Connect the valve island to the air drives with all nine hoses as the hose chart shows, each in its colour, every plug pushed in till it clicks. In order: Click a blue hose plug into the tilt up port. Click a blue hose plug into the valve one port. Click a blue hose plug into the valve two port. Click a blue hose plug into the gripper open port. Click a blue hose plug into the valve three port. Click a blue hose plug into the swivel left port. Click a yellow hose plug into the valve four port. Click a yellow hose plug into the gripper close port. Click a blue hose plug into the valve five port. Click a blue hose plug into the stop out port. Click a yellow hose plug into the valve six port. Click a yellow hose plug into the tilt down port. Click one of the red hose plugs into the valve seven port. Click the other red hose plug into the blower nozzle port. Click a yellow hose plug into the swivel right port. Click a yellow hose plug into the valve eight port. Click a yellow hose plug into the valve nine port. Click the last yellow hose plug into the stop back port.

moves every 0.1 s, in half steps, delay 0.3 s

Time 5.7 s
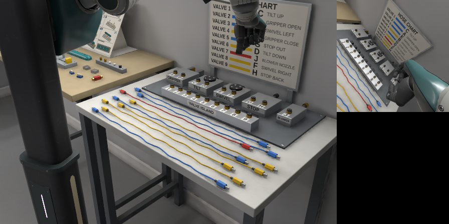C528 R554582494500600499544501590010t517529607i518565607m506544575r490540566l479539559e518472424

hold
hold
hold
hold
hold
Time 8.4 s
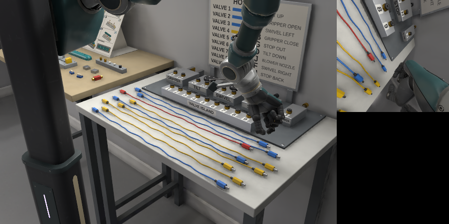C528 R569631457520577440569532565010t517529607i518565607m506544575r490540566l479539559e546515425

R502514518512496476500
R498510516510498482500
R498506512508498488500
R500502506504498494500
R498500502
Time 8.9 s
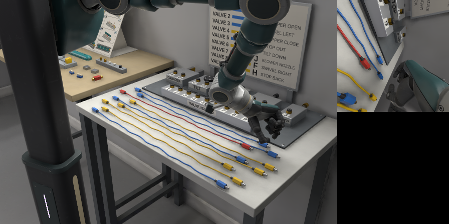C528 R574638460541573446573509568010t517529607i518565607m506544575r490540566l479539559e548529428

R498498500500500498500
hold
hold
hold
hold
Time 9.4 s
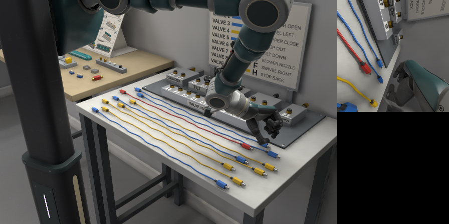C528 R575639462548572450572500569010t517529607i518565607m506544575r490540566l479539559e549533428

hold
R498498498
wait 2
R498500500
R500514498
R500530496
R500538496
R500540498500502500500
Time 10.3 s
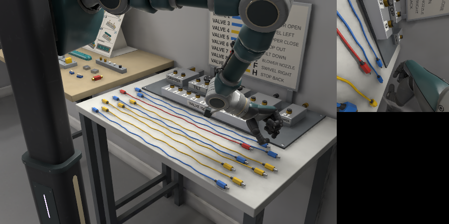C528 R575639462548572450572500569010t517529607i518565607m506544575r490540566l479539559e549532428

R500532498
R498522500
R496510500
hold
hold
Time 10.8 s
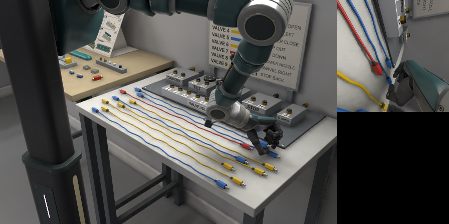C528 R575648461547572449573500568010t517529607i518565607m506544575r490540566l479539559e549540430

hold
R498502500
R498506500
R498508500
R498510500
R498510500
